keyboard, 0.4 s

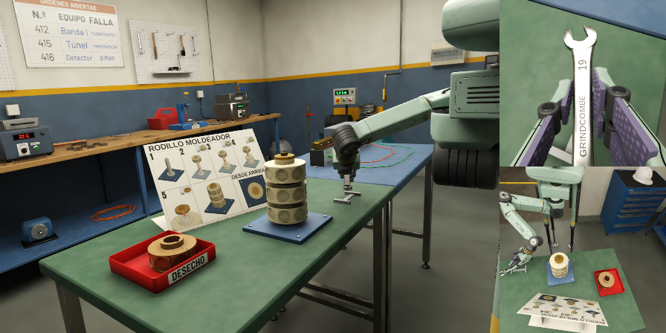R 320 323 1182, 21 63 75, 96 0 -26, 20. Base. Camera 1213, -2 22 98, 100 8 0

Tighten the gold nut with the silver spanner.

> a7 r28 s10 q16 x20
